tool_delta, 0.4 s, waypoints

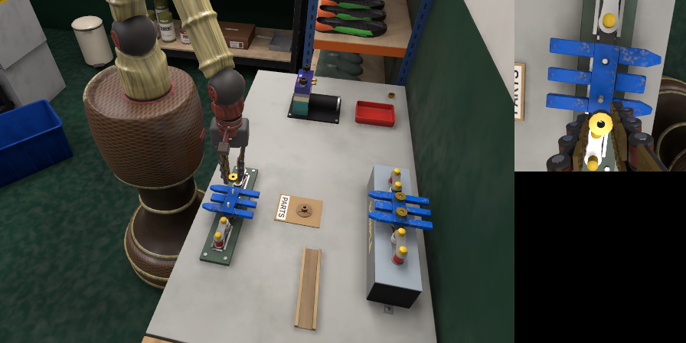R -69 707 679, 0 100 0, -100 0 7, 23. Base. Camera 1623, 0 72 70, 100 0 0

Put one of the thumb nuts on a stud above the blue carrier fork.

R510501507501500501477 B500501500
